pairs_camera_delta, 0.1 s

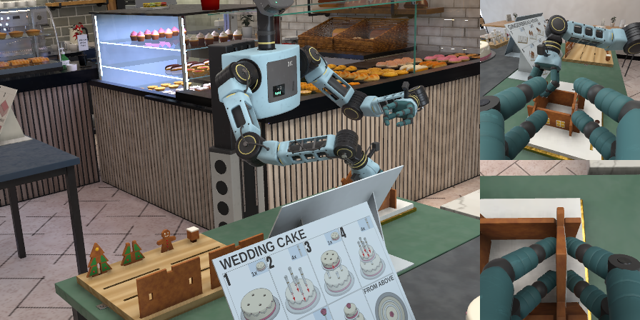R 428 87 1984, 55 60 58, 62 18 -77, 1, tips 19 -8 131, 19 9 131, -19 9 131, -19 -8 131. L 514 -140 2154, -57 39 -72, -81 -13 57, 23, tips 18 20 131, 19 -20 131, -19 -20 131, -19 20 131. Base. Camera 736, -5 -96 -28

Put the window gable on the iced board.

R: position x=+0 y=+1 z=+0 rotation rx=-0.1 ry=+0.0 rz=+0.0 grip=-1 thumb thumb_x=+0 thumb_y=+5 thumb_z=-2 index index_x=+0 index_y=-11 index_z=-5 middle middle_x=+0 middle_y=-10 middle_z=-5 ring ring_x=+0 ring_y=+10 ring_z=-5 | L: position x=+0 y=+0 z=+0 grip=+1 thumb thumb_x=+0 thumb_y=+0 thumb_z=+0 index index_x=+0 index_y=+0 index_z=+0 middle middle_x=+0 middle_y=+0 middle_z=+0 ring ring_x=+0 ring_y=+0 ring_z=+0 | base forward=+0 left=+0 turn_left=+0.0
